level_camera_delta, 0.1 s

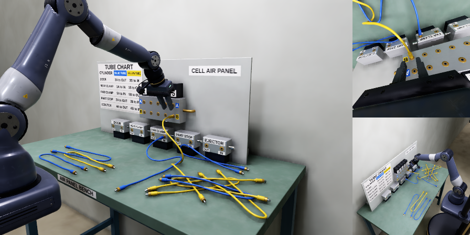R -39 171 1098, 30 87 39, -80 0 60, 28. Base. Camera 390, 0 20 98, 100 1 0

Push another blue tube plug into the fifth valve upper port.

R499494497 B500500500
